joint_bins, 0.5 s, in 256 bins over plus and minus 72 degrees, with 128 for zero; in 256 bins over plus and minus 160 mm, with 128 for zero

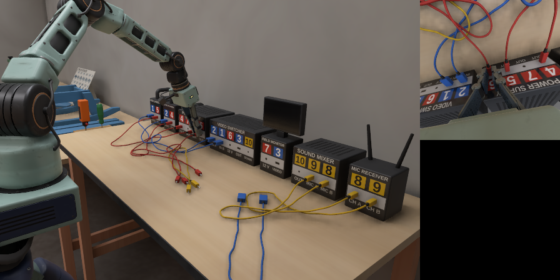R joints -47 50 -33 80 25 38 12, 653 265 63, 36 0 -93, 1 100 0, 11. Torso joints 315. Base. Camera -70 -751 415, 58 75 -30, 79 -61 0

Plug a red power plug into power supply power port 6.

128 129 128 127 128 129 128 63 128 128 128 128
